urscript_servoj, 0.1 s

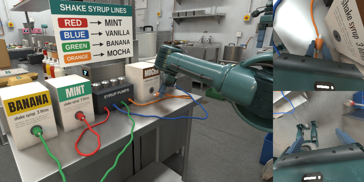R joints 143 63 -96 116 -48 115 -119, 288 -271 305, 0 0 -100, 0 -100 0, 110. L joints 98 7 -106 63 84 -91 116, 588 95 47, 18 35 -92, 87 -48 -2, 24. Torso joints 373. Base. Camera -103 660 390, 80 -49 -34, -52 -85 -2
servoj([2.4937, 1.1013, -1.6696, 2.0164, -0.8365, 2.0138, -2.0753]) # right
rq_move(0) # right
servoj([1.7094, 0.1231, -1.8577, 1.0942, 1.4592, -1.5858, 2.0194]) # left
rq_move(198) # left
set_torso([0.373])
set_base([0.000, 0.000, 0.0000])

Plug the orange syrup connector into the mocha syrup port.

servoj([2.4916, 1.1038, -1.6710, 2.0227, -0.8389, 2.0099, -2.0740]) # right
servoj([1.7236, 0.2023, -1.8447, 1.2200, 1.4153, -1.5005, 1.8271]) # left
rq_move(254) # left
set_torso([0.375])
set_base([0.000, 0.000, -0.0001])
